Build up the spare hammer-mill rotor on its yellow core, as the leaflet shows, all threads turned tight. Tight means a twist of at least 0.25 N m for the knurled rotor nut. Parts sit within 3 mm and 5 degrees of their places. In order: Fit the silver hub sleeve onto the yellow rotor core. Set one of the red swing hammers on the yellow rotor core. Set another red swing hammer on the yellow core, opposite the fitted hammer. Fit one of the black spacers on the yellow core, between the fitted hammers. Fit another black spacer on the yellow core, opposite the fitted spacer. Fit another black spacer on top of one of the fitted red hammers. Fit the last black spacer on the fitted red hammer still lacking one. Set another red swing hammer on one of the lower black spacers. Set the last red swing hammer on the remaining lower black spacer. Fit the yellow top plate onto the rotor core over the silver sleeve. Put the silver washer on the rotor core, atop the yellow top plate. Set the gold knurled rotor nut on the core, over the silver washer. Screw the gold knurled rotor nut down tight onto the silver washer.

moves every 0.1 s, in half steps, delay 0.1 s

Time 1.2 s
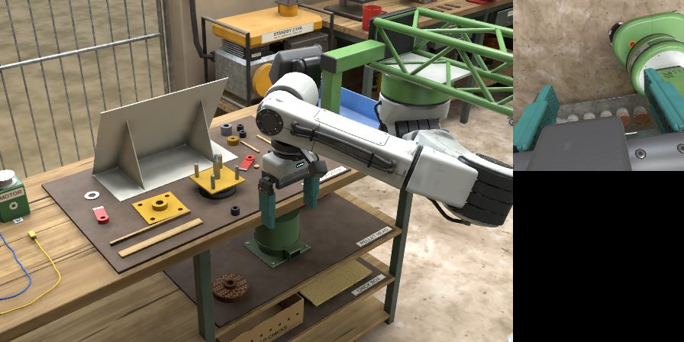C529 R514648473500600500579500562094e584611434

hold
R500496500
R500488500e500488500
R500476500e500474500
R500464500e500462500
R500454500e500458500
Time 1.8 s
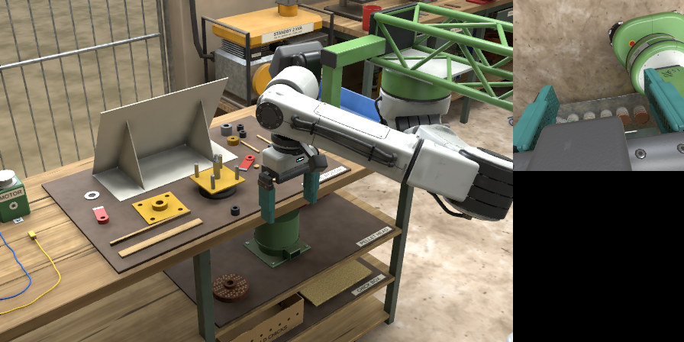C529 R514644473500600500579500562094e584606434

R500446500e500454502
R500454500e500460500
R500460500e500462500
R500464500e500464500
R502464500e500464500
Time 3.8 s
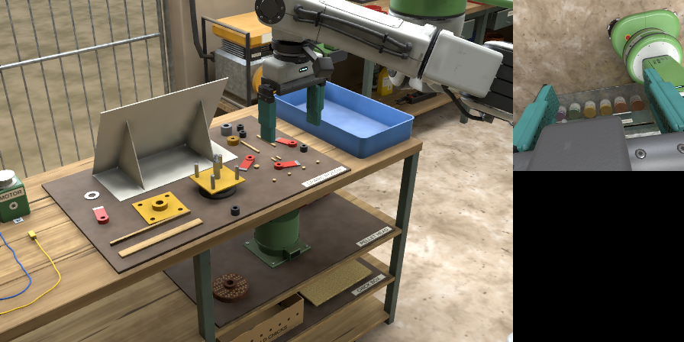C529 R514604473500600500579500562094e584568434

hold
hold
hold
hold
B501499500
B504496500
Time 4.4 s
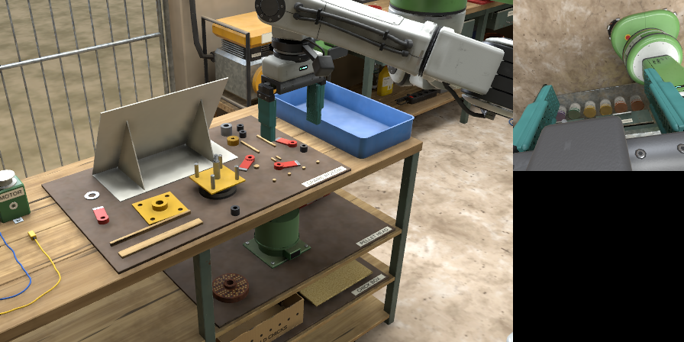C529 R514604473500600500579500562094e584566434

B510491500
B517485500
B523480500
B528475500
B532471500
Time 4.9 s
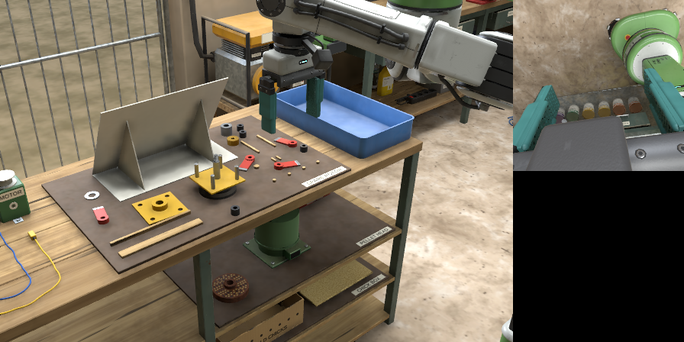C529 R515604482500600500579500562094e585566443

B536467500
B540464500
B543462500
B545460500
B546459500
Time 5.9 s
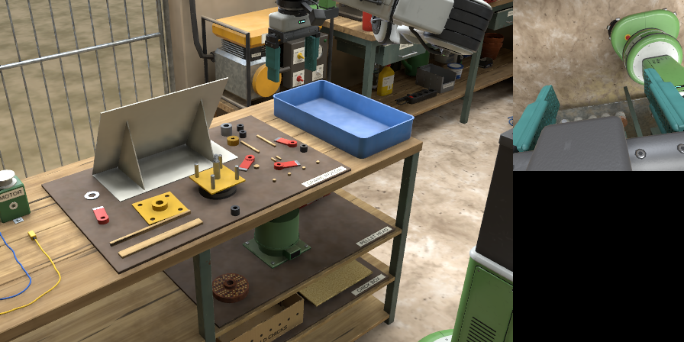C529 R519604543500600500579500562094e589566504

B535469500
B531473500
B526477500
B520482500
B514487500
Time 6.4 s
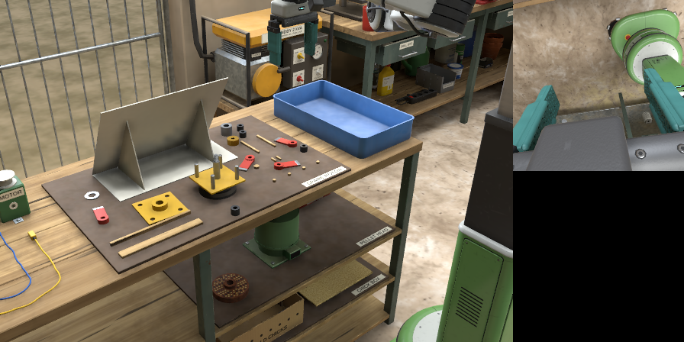C529 R520604568500600500579500562094e590566528

B508493500
hold
hold
hold
hold
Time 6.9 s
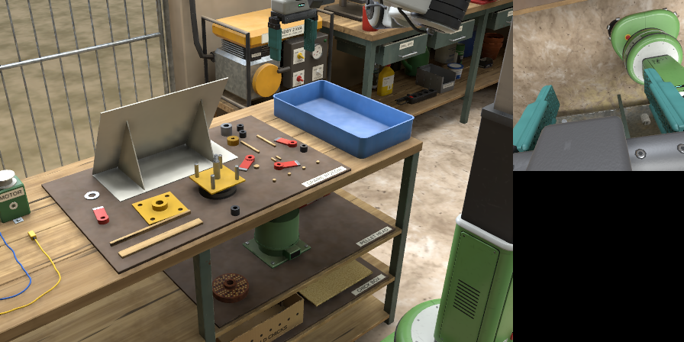C529 R521604573500600500579500562094e590566534

hold
R486502512502482502500
R468502523504462504500
R451504535508444504500e462478505
R441506543510432506500e456472509
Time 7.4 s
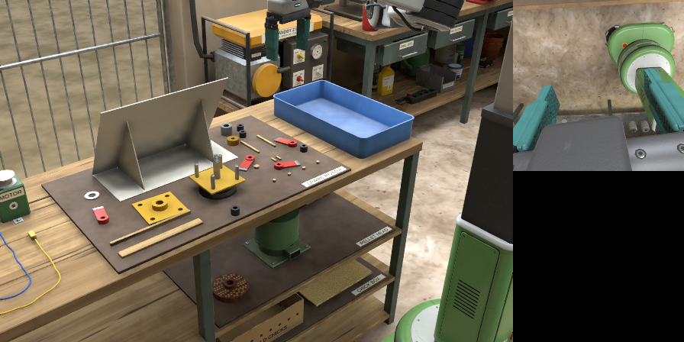C529 R515605577498600503562499579094e586564534

R437506547512426506500e452474511
R435506549512426504500e448478511
R435504547514424504500e448478513
R435506547516424502500e444498509
R435506547518424502500e440514507
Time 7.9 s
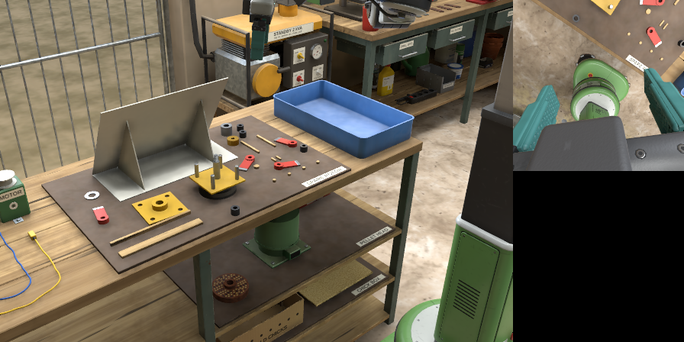C529 R498606589490599510499490599094e572559537

R435506549518424500500
R435506547518426498500
R437506547520426498500e452486519
R435506547522426498500e456484521
R437504549522426496500e452492521
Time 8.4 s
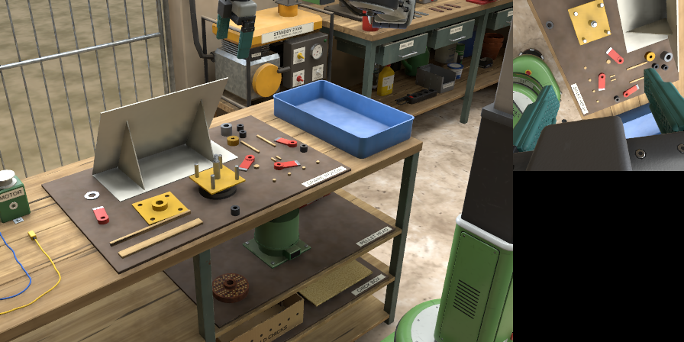C529 R483608601483597517443476579094e559559540

R435504547524426494500e444518517
R435504547526426495500e446520517
R435506547526428493500e450510521
R435506549526428493500e451496527
R435506549528428491500e453494529
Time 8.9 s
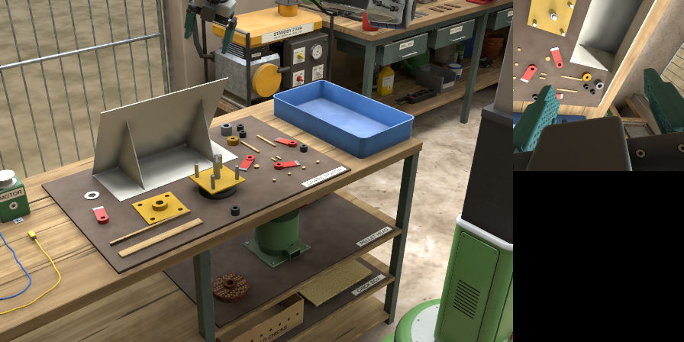C529 R465610613475594524407470521094e545560546

R437504547530430489500e455494531
R437504547530430489500
R435504547530430489500
R437504545532434487500
R443504541532440487500
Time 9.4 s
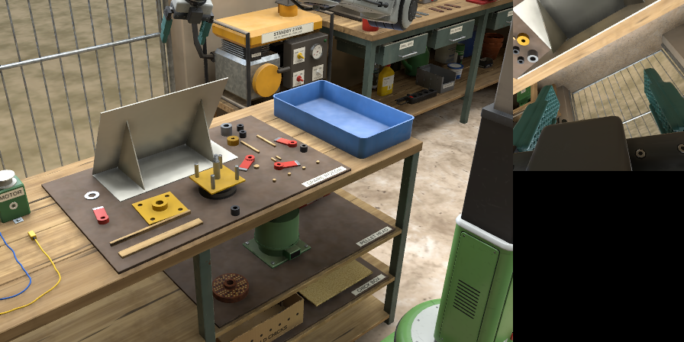C529 R448611626468590531413484454094e533559555

R455504533524452490500e471498525
R470500523516466494500
R484500512508482496500
R494500504504494498500
R500500500
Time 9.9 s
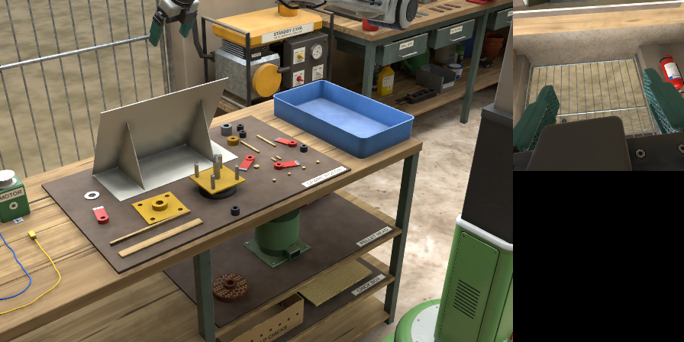C529 R439612632464587534431500427094e526559561

hold
hold
hold
R514516500494512506500
R530538503488526510500
R548562505482540516500
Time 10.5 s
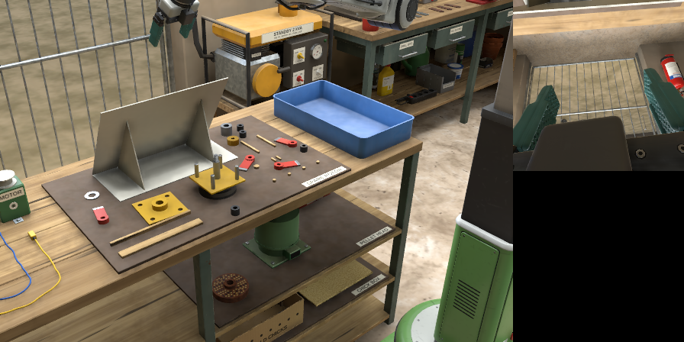C529 R440613632464587534429498430094e526560560

R560578505478552520500e519526474
R568588505474558521500
R570592507472562521500
R570594507472562519500
R570592507474562519500e508528486
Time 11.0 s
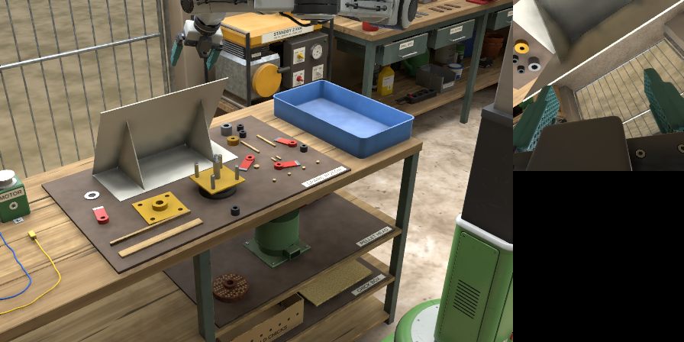C529 R456633633464587533408473471094e531567553

R570592507476558520500
R570590511476554518492
R568590517480546514500
R568590523484536510482e482528508
R569588529488526506500
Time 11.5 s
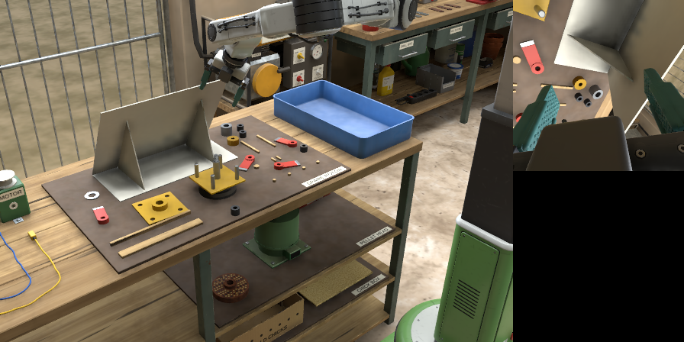C529 R473658636465589531413457526094e531575551

R569586535490518504472
R565586541490512504500
R561584547490508504482
R551576561488506504500e455598549
R538568577484504506500e451618569
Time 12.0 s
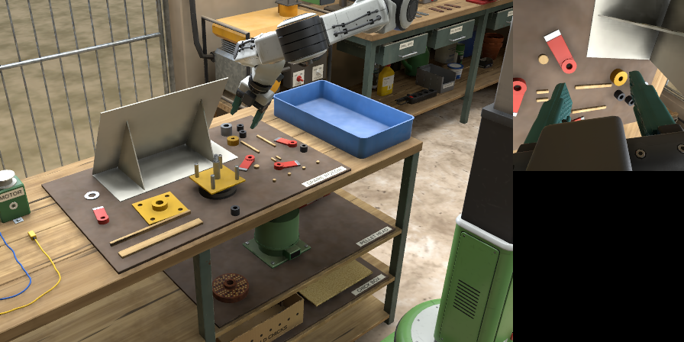C529 R491681646466590528421457544060e523592556

R522558590480500508500e454638591
R510548598478498508500e462638609
R498540600474502507500e451596631
R486536600472512505500e441546647
R466532597468524503500e439506649
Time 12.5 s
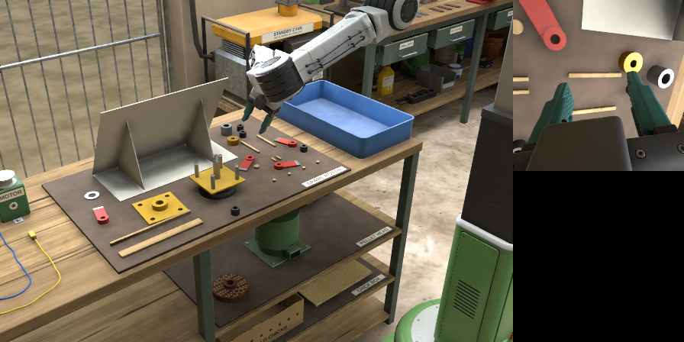C529 R496695669461591512425461553060e511622581

R450526593464536499500e447484645
R438518589462546495500e459470635
R432514585464552491500e471468625
R432512579468550489500e484474614
R439516569472546489500e496486602
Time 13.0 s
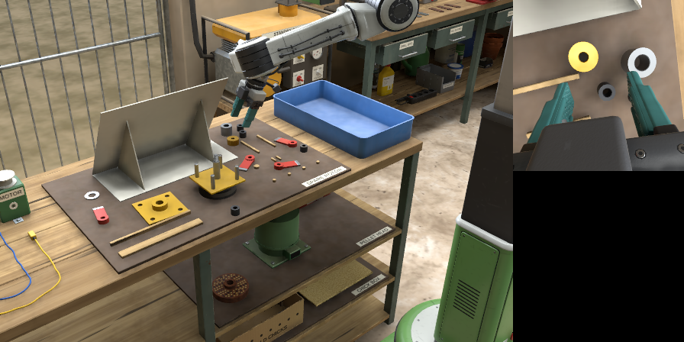C529 R483702693464593495448484584060e499619618

R459522543480530494500
R480530520490516496500
R494522504
hold
R500500500
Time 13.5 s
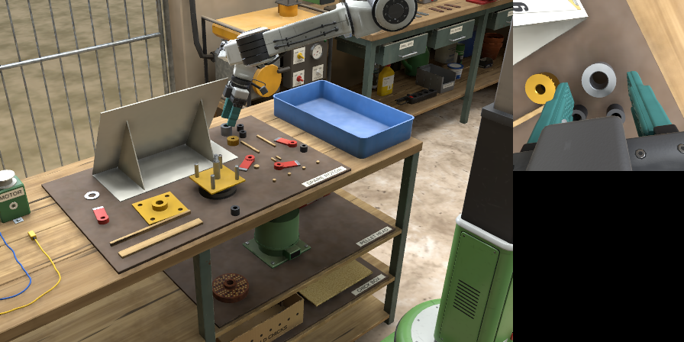C529 R474708704468594489469500595060e500619635

hold
hold
R494514496
R488530494
R486534494
R490524498
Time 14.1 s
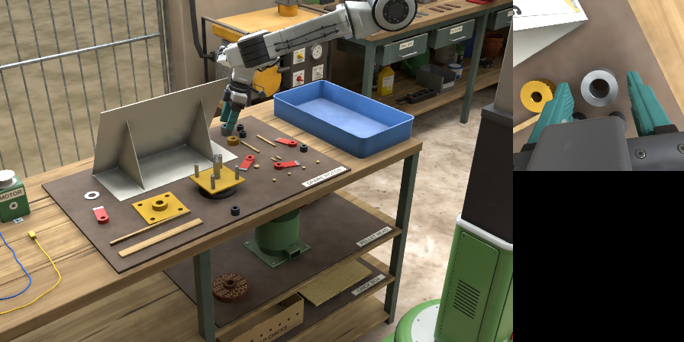C529 R472713703468594489469500595060e501622635

R494512498
hold
hold
R502500500500500502468
hold
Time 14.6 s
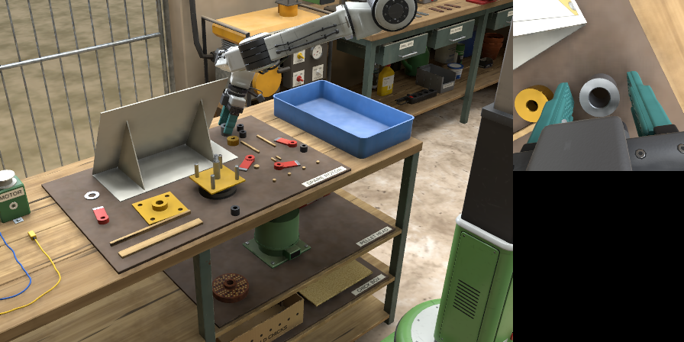C529 R471715703468594489469500595060e501623635

hold
R500498500
hold
hold
hold
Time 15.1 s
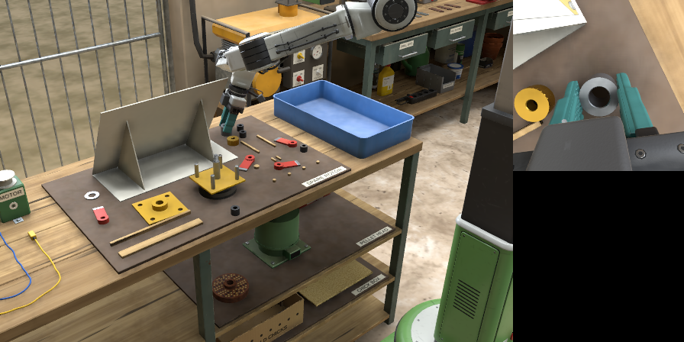C529 R471715703467594489469500595039e501623635

hold
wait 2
R500476500
R500450500e486468490
R502422506500498500500e482452492
R512410508500496498500e482448492
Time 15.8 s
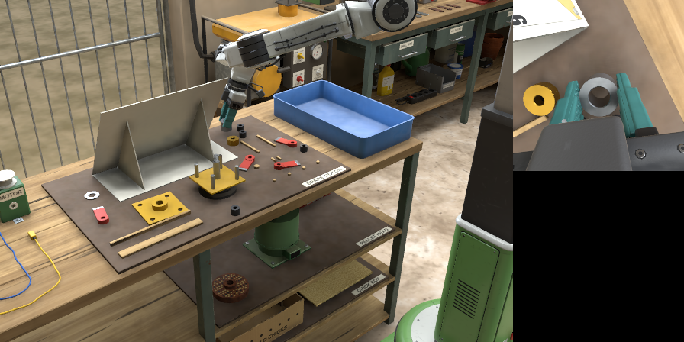C529 R471706703467594489468500595039e499618634

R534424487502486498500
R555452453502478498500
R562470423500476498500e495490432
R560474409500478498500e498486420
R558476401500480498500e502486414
